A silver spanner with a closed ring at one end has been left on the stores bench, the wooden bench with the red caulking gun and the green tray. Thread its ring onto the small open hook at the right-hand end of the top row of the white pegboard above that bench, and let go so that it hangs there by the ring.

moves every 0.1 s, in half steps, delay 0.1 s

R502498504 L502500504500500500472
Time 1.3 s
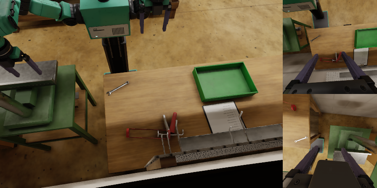C565 R383652346500600500401500486080e371617415 L514626382500600500599500514080e524602446

L494512503500504498500
L482532502502510496500e523510494
R500498502 L468560503505518494500e542522486
L454584501507526495500e549530475
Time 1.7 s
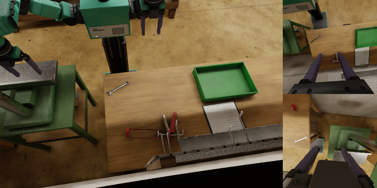C565 R383652346500600500401500486080e371617415 L510634382503600502600497506052e528604445

L446596500507530493500e544536461
L442600500507532493500e525530458
L439602502509532493500e500518460
L437604503511532493500e484510458
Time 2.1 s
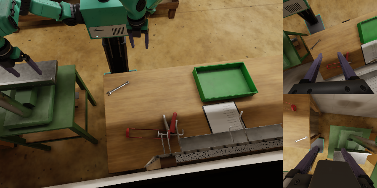C565 R383652345500600500401500486080e371617415 L497656381510599506598491482052e533610437

L439604504511532495500e477508453
L441604504511532495500e469512448
L443604502511532495500e460516443
L444606500513532495500e454522439
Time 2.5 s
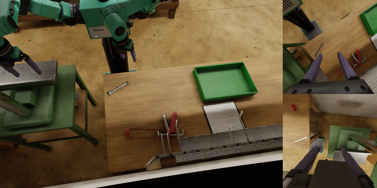C565 R383652346500600500401500486080e371617415 L484679382518598512590489458052e527612426

L448608498513532495500e449528436
L450608501513532495500e444536438
L452610501512532497500e442546439
L456612501512530497500e440556441
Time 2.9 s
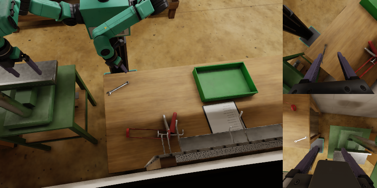C565 R383652345500600500401500486080e371617415 L473703381525595517577491437052e514620413

L462612502514530498500e440564445
L466614500514530498500e439572451
L474616499512528497500e442578460
L480614500512526499500e449580468
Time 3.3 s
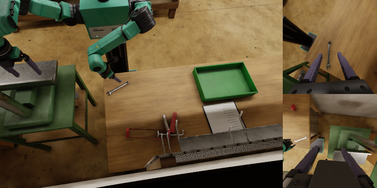C565 R383652345500600500401500486080e371617415 L464728382532592522561497421052e501635402

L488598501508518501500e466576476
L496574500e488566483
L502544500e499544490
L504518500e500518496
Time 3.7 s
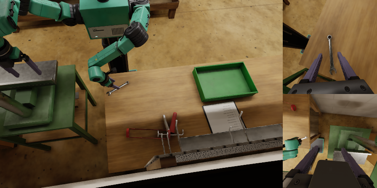C565 R383652345500600500401500486080e371617415 L462744382534591523555501416052e497649399

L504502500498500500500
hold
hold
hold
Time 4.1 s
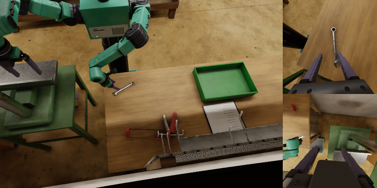C565 R383652346500600500401500486080e371617415 L462745382534591522555500416052e497649399

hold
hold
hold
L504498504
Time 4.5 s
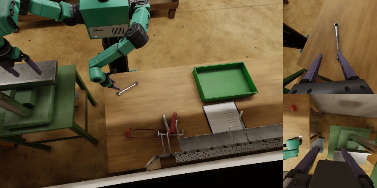C565 R383652345500600500401500486080e371617415 L463745381534591522555500416052e497649399

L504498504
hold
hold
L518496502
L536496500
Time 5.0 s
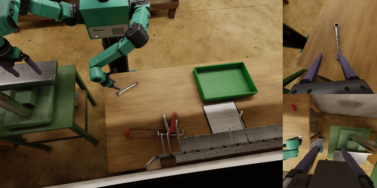C565 R383652345500600500401500486080e371617415 L463745382534591522555500416052e499648399

L555494498
L566494499
L561494498e538482506
L542494499500498500500
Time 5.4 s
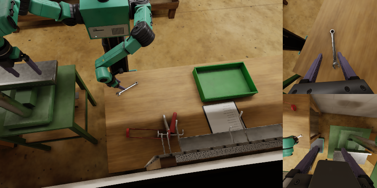C565 R383652345500600500401500486080e371617415 L475744381534591522555500416052e508645399

L522496500
hold
L502498502
hold
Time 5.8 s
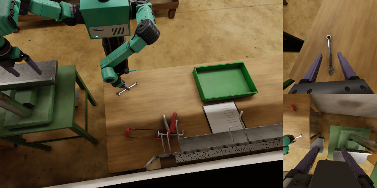C565 R383652345500600500401500486080e371617415 L479743380534591522555500417052e510644400

hold
hold
L502510502
L500522502500502500500
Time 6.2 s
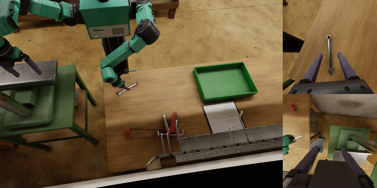C565 R383652345500600500401500486080e371617415 L479743380534591522555500417052e509645400

L500534502
L500540502
L500536502
L502524502
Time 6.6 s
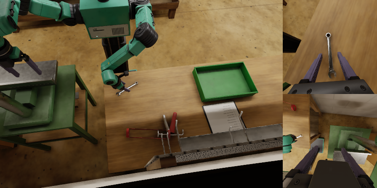C565 R383652345500600500401500486080e371617415 L479751380534591523555500416052e507650398

L502512502
hold
hold
L502502504500500502460
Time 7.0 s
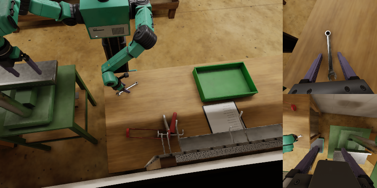C565 R383652346500600500401500486080e371617415 L479753380534591522555500416052e507651398

L502502504500500502460
L502502502500500500460
hold
hold
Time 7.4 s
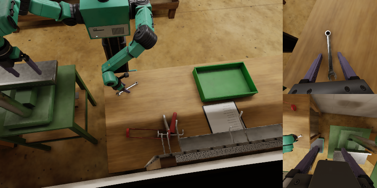C565 R383652346500600500401500486080e371617415 L479753380534591522555500416039e507651398

L502502502500500500461
hold
hold
L504500502
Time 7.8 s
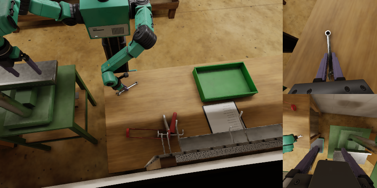C565 R383652346500600500401500486080e371617415 L478753380534591522555500416013e507651398

L504488502
L504470502e504476504
L502448502
R501498506 L500436504
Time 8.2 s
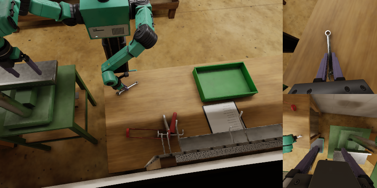C565 R383652345500600500401500486080e371617415 L479749380534591522555500416013e508646399

L502444504500500500500
L502460502
L502478502
hold
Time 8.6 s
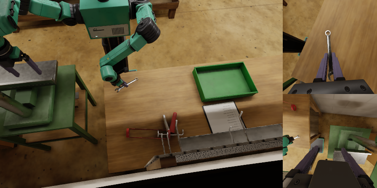C565 R383652346500600500401500486080e371617415 L479739380534592522555500416013e511642400

hold
hold
hold
hold
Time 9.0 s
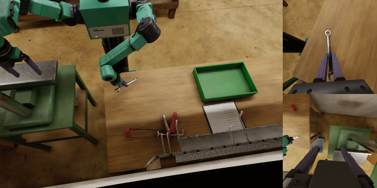C565 R383653345500600500401500486080e371617415 L479738380534591522555500416013e511642400

hold
L500500502
hold
hold
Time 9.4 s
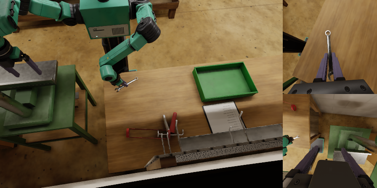C565 R383653345500600500401500486080e371617415 L478739380534591522555500416013e510642400

hold
L504474500498510502500
L506448497493522505500e518458518
L513420487489536507500e529442529
L520400478487546505500e540438539
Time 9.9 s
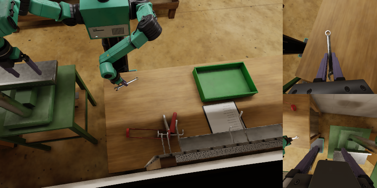C565 R383653345500600500401500486080e371617415 L479731379534593515545498410013e515634404

L527388469486552502500e545442545
L532388461486554500500e549450550
L537390456486554499500e549462550
L540394450485554494500e549472550
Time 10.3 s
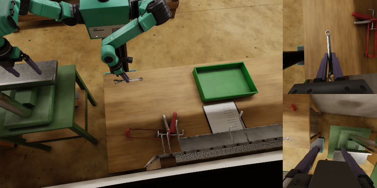C565 R383652346500600500401500486080e371617415 L485707371532594491507488401013e526622415

L542396448483554492500e545480547
L542396446483554490500e543486545
L544396442481552486500e538492540
L545398438482552484500e534498536
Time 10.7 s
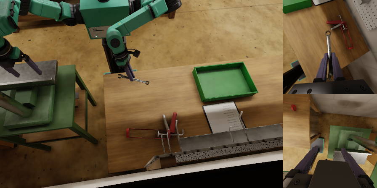C565 R383652345500600500401500486080e371617415 L494685359529590467466477409013e536619425

L545400436482550480500e531502529
L545402436480550478500e527504525
L545402432478548476500e524506523
L545402432479548474500e518508516
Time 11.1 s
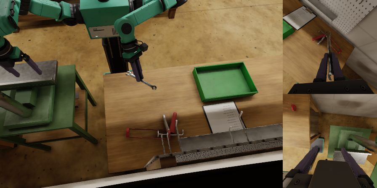C565 R383652345500600500401500486080e371617415 L503663345525579444431474432013e542620431

L544402430477546471500e513508509
L540404428477544469500e508506501
L540406424475542467500e503506494
L537406421475540467500e497504488
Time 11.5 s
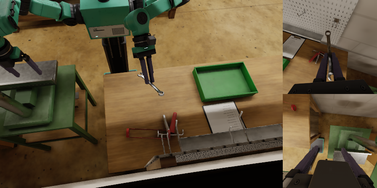C565 R383652346500600500401500486080e371617415 L513642328518564426409483463013e544621432

L533410421477532469500e484502476
L526418424481524474500e471498467
L517438437490514485500
L509458457
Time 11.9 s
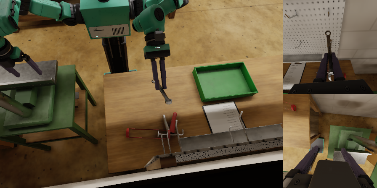C565 R383652345500600500401500486080e371617415 L520624311512550414401499485013e538620426

L500478480
L498492496
hold
hold
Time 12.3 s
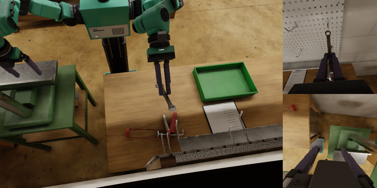C565 R383653345500600500401500486080e371617415 L520620307512549414401500486013e535620424

hold
hold
L498500502498500500500
hold
